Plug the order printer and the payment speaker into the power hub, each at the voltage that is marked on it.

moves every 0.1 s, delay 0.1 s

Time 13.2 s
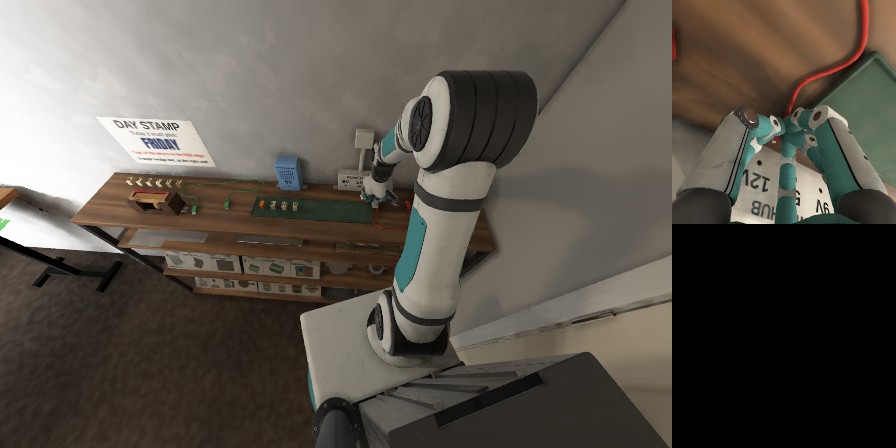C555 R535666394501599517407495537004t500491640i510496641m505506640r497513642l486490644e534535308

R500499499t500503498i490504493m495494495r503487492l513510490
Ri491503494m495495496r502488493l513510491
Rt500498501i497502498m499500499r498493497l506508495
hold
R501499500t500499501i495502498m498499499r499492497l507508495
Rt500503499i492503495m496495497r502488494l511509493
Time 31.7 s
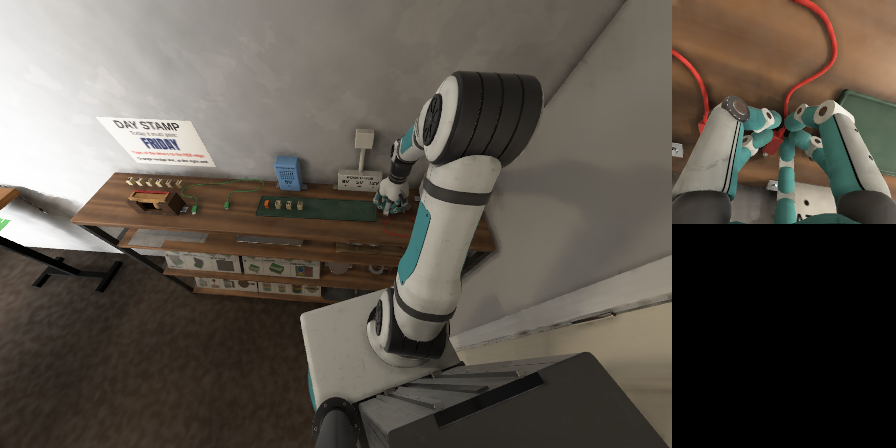C555 R548668385498600495425502566005t500489637i511495638m504504634r497514638l486490639e540537313

R501499501t500509496i480508486m491489492
R501499501t500509495i479508485m491488491r510477483l522516483
Rt500510494i478508483m490487489r511475481l523516481
Rt500510494i478508484m491488489r511476482l523516482
Rt500509495i480507486m492489491r510478484l521515484
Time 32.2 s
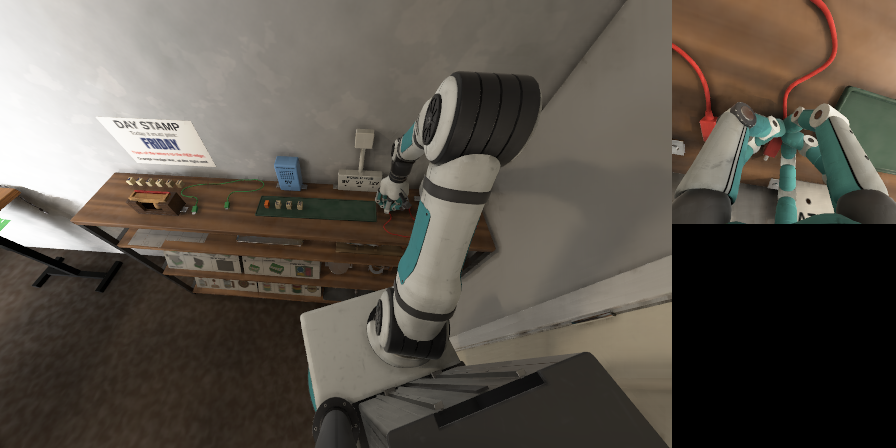C555 R549668386498600495425502566002t500491638i510496639m503504636r497514641l487489641e540538313

Rt500507497i482507488m493491493r508479486l519514487
Rt500505498i485506490m494493495r507481488l516513489
Rt500504499i487505492m496494497r507484490l514512491
Rt500500501i492503496m499499500r504489494l510510494
Rt500492504i503500502m505507505r496496500l500506500
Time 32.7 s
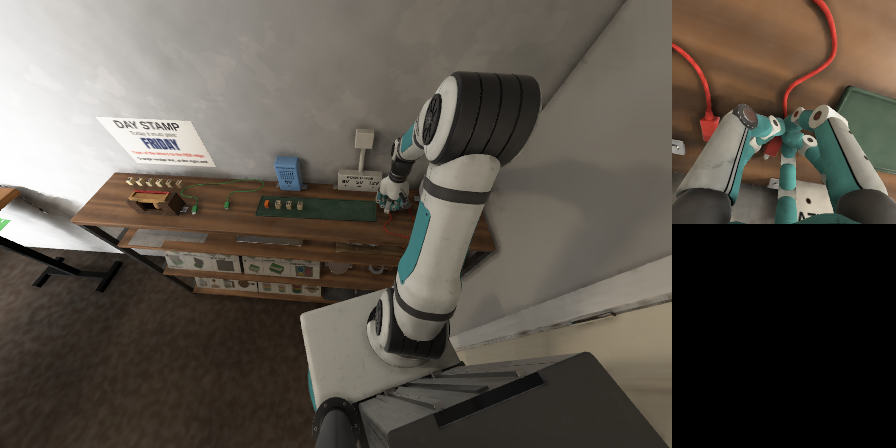C555 R549668386498600495425502566003t500491640i511496641m503504638r497515643l487490642e540538313

Rt500487506i510497505m510514509r490503504l492503504
Rt500488505i512496505m510514508r489504504l492501504
Ri511496505r491505504l491502504
Rt500496502i505498502r491504503l492502503
Rt500497501i501500500r491503503l491503503
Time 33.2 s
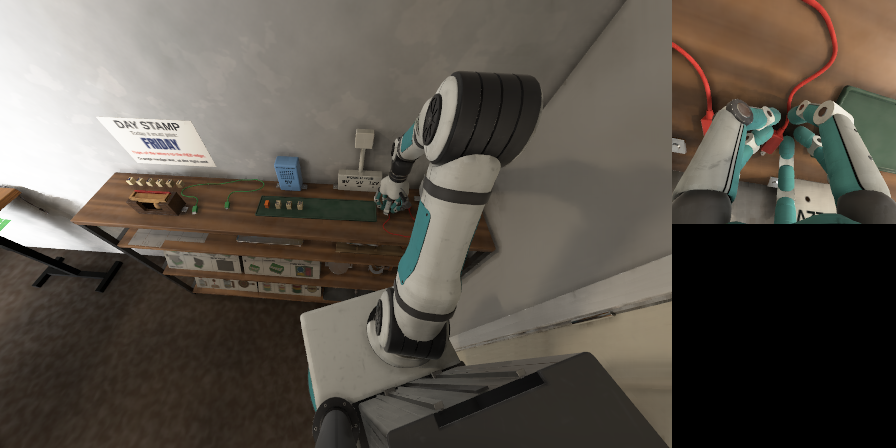C555 R549667386498600496425502566026t500479646i522493647m513517646r491518645l482490645e540537313

Rt500497501r490503503l491504503
Rl491504503
Rr491502503l492505503
Rr491502503l492505503
hold
Rt500499499i502499500m502502500r490503502l490504502
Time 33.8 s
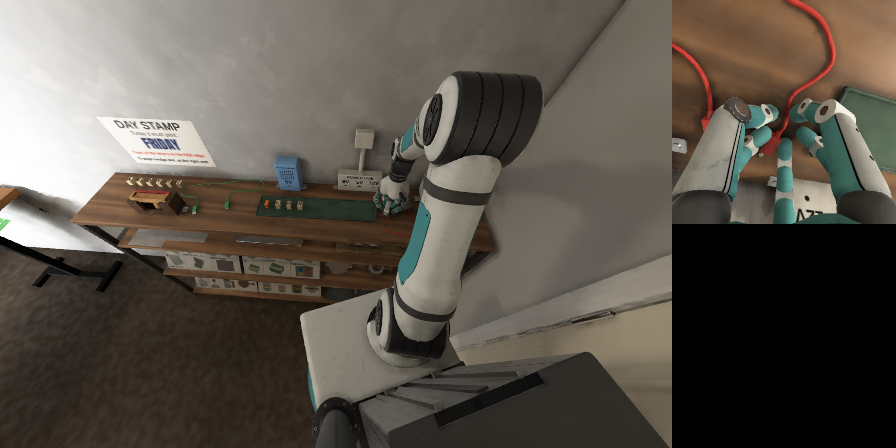C555 R549667386498600496425502566031t500476647i522493646m513518646r487519646l479492646e540537313

R501503500t500495499i505498500m504505500r488507502l486502502
Rt500496500r487508502l485502502
R500503499l487501502
R499503498r492506502l489500502
R498504498l491499502
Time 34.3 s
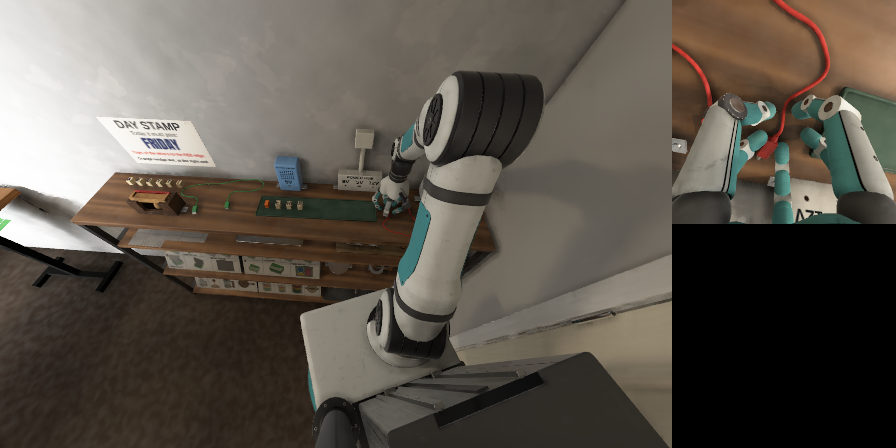C555 R548667386498600496425501566043t500471647i527491646m517523646r479523646l470494646e539537312

hold
R499504499l494498502
Rt500501500i499500500m499499500r499506502l496497501
Rt500503499i497501499m498498499r505501500l503498500
Rt500506498i492503497m495494497r508497498l509500498
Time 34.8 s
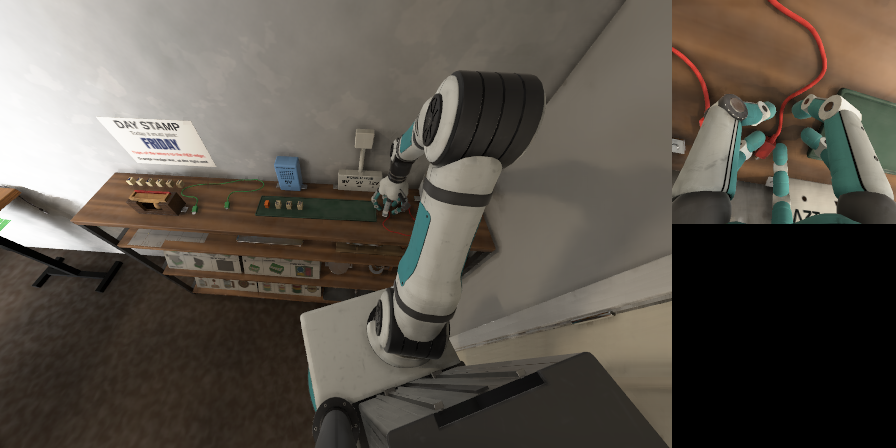C555 R548667386499600496425501566042t500472647i526491646m517523646r478522646l469493646e539537312

Rt500509496i489504495m493491495r511493496l513501496
Ri490503496m494492496l512502496
Rt500495502i506498503m503504503r499502503l499499503
Rt500494503i508498504m505506504r495506503l493499503
R501500499t500497502i503499502m503503502r497502502l497500502
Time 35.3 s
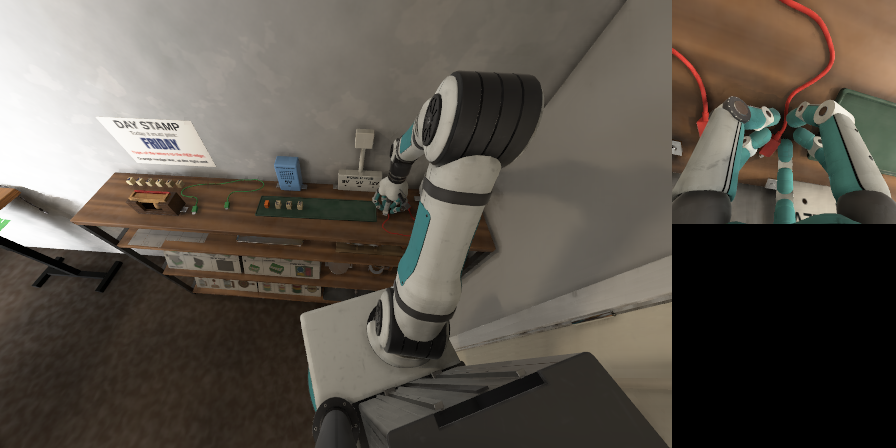C555 R548667385498600496425502566031t500476645i522493645m514519645r487520644l478492644e539537312

Rt500504499i494502498m497496498r501497499l502502499
R501502500t500507497i489503495m494492496r504492497l507503497
Rr503493497
R501501500t500504498i494502497m496495497r503493497l507503497
Ri497501499m498497499r501494498l505504498
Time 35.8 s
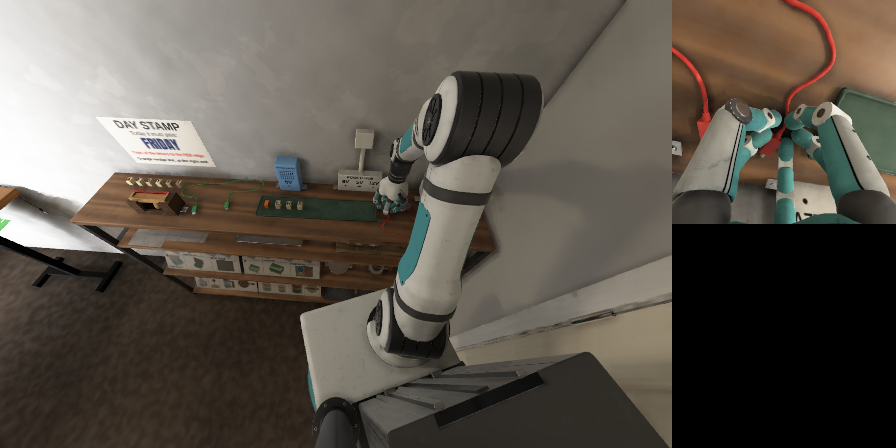C555 R548667386498600496425502566019t500482643i513496641m509512642r491518643l481491643e539537313

hold
Rt500493504i511496505m506508505r494503504l495502504
Ri514496506r493503504l494502504
Rt500495503i510497505m504506504r492504504l491501504
R501502500t500500501i498501500m499499500r497499501l498502501
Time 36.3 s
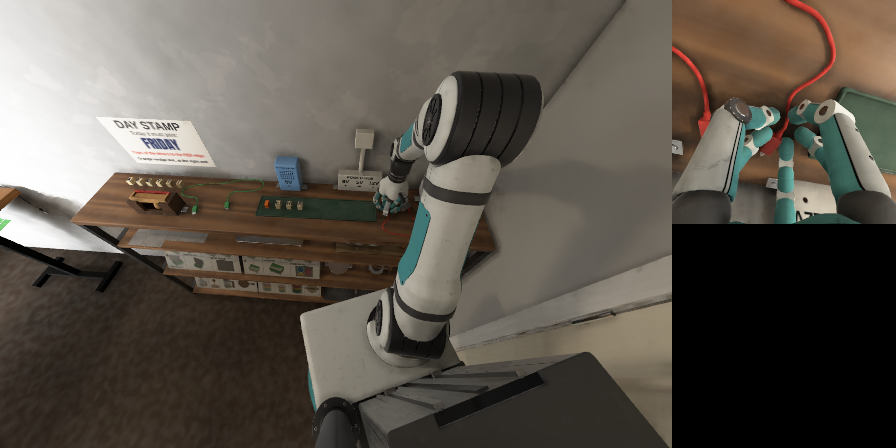C555 R548667386498600496425502566029t500478646i524492647m513518646r489519645l480491645e539537313

R501502501t500504498i490503496m495494497r501495498l503503498
Rt500507497i486504494m493491495r504491496l508505496
Rt500505497i491503495m495493496r503492496l507504496
Rt500496502i507498503m504506503r495501503l496502503
Ri511497505r493502504
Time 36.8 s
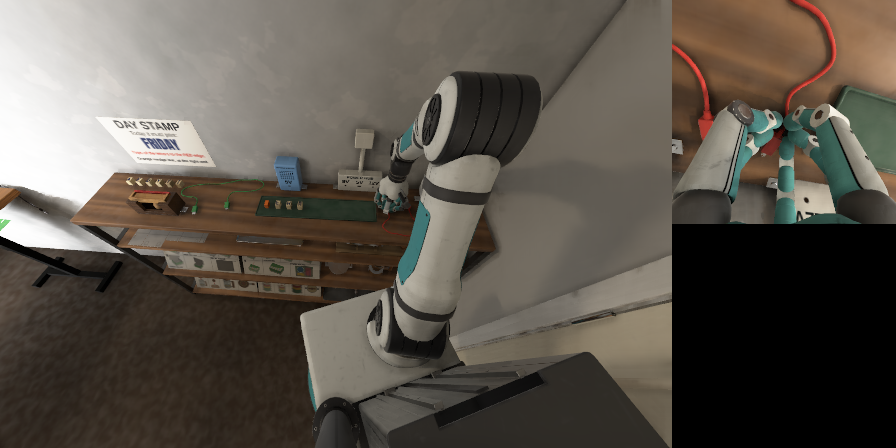C555 R548667386498600496425502566018t500482644i514495643m508511642r492517644l482491644e539537313

Ri511497505r492502504l494503504
Ri504499502r492502504l494503504
R501502500t500499501m501501501r492502504l494504504
R500500500i499500499r491501503l493504503
R500497500501500500500t500501500i497501499m500499500r494500501l496503501
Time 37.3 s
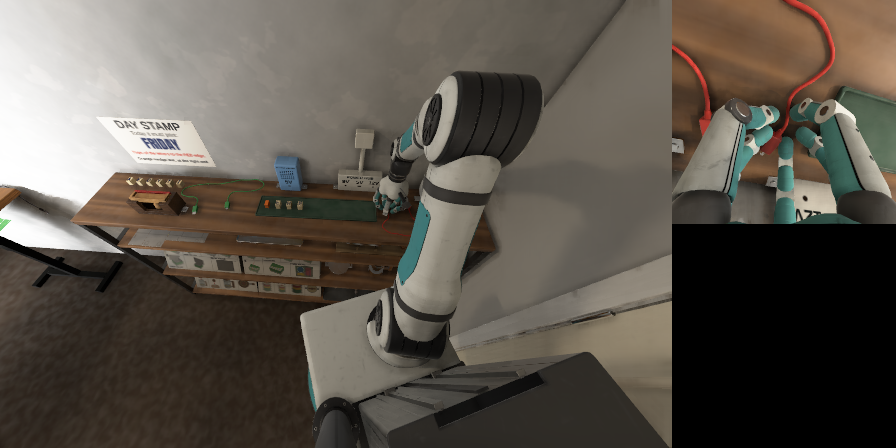C555 R548666386498600496425502566030t500477647i523493647m513519647r488519647l480492647e539537312

R499494500502499500500r498498500l499502500
R498491501503497500500l502502499
R494489502505494499500r502496499l503502499
R489489503508490498500l503503498
R484490504510485497500r501496498l504503498
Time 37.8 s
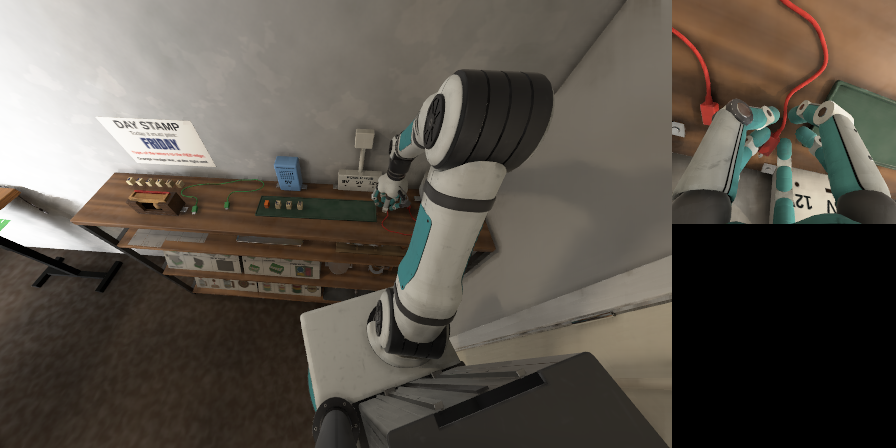C555 R545662387500600504419498559029t500478646i520494646m513518646r487519648l477492648e537535307

R481492506511483497500t500501500i499500500m499499500
R483497507509485498500t500502499i498501499m498498499r503495498l505502498
R488501506506489499500t500505498i493502497m496494497r505491496l509504496
R494504505503494499500t500508496i489503494m493491494r507488493l513506493
R497505504501497500500
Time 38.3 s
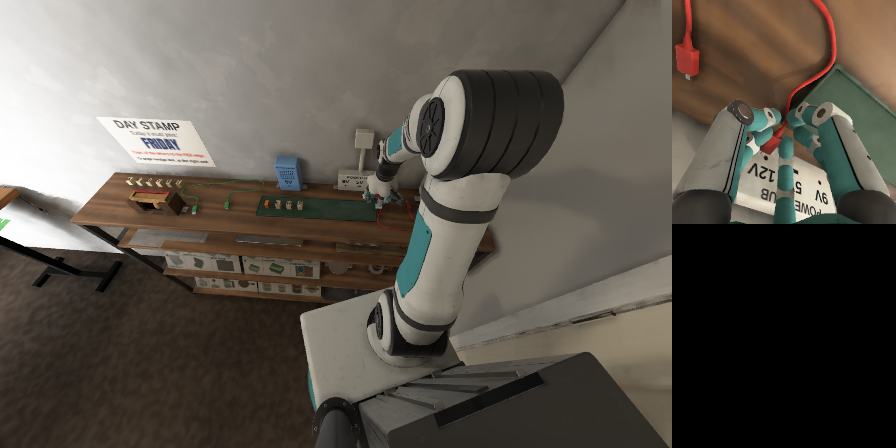C555 R537661391502598518408495538018t500483644i514495643m509513644r493517645l483491645e535533303

R499505503t500504498i494502497m496495497r503489495l509507495
R500504502t500499501i500500501m500501501r499493498l503506498
R501502502500500500500t500501500i498501500m499499500r500491497l506507497
Ri497501499m499498499r501490496l507508496
R501499500t500503499m498497499r502489496
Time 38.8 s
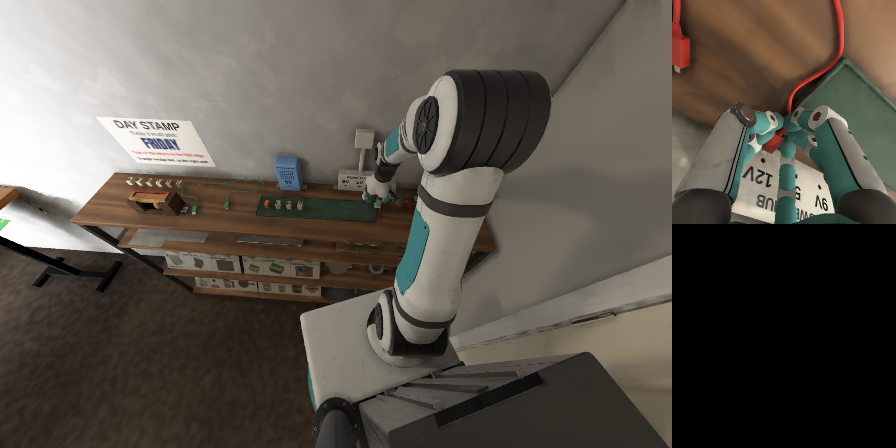C555 R537663393501599517407495536012t500486643i511496642m507510642r495516644l486490645e535534306

Ri497501498m498497499l507508496
Rl507508496
Ri496502498l508508495
Rt500494503i509498505m505506504r495500502l496503502
Ri510497506r494500502
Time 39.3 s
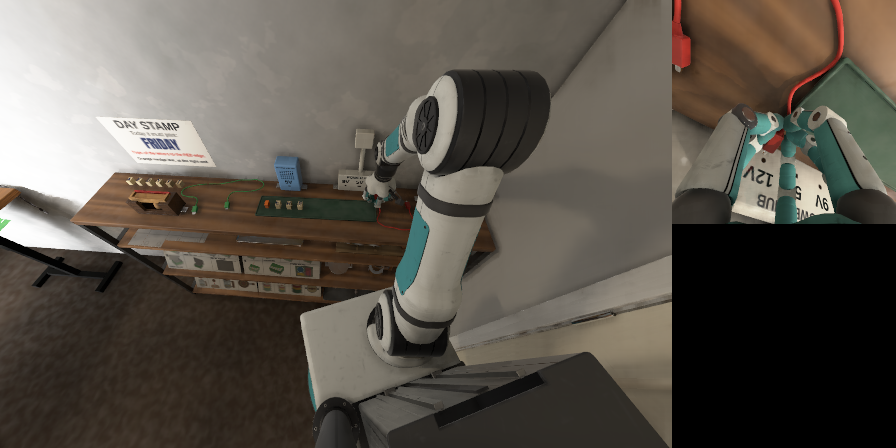C555 R537663393501598517407495537013t500486644i511496643m507509643r495517645l486490645e535534306

Ri509498505r494500502l495504502
Ri503499501r494498501l497505501
Ri499500499r495496500l499506500
Rr496495499l500506499
Rr497494499l502506499
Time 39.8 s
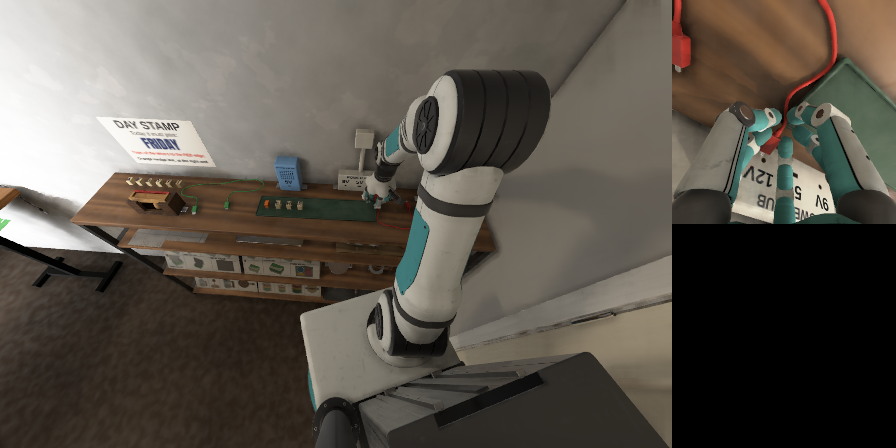C555 R537663393501598517407495537024t500481646i518494647m511514646r488519648l479492648e535534306

Rr498493498l503506498
Rl504507497
R499499501499500500500r499492497l505507497
R497499503497499500500r500491497l506507497
R496500504497499500500
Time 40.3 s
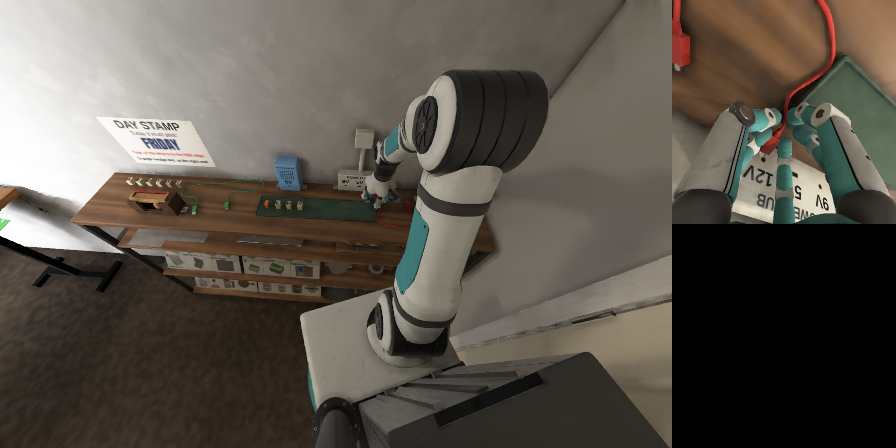C555 R536663394501599515407495536024t500481646i518494646m511514646r488518648l479492648e535535307

R496501504r500490496l507508496
R496501504r500490496
R498500503r500489496l507509495
R500499502
R501499502r499488496l507510495
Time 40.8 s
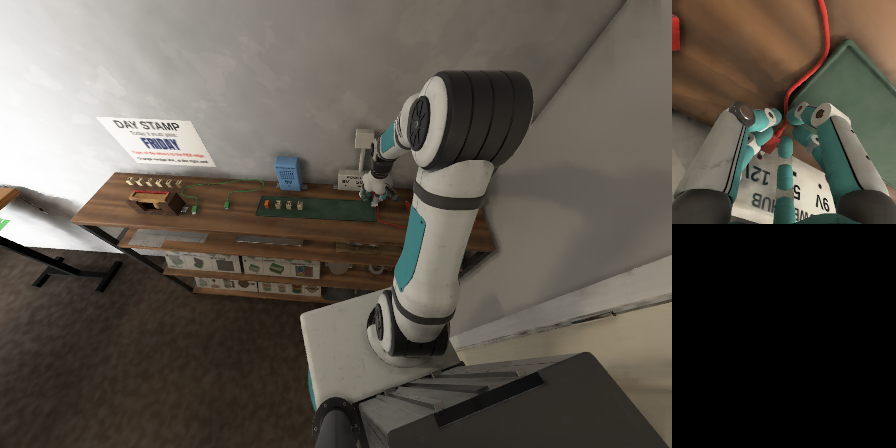C555 R535664396501599514407496536023t500481646i518494646m511514646r490518647l481492647e534536309

R501498501502500500500
R501496500504500500500r498488496l507511496
R500494500506500500500r497488496
R500494500508500500500r497487496l506512496
R500495499508500499500
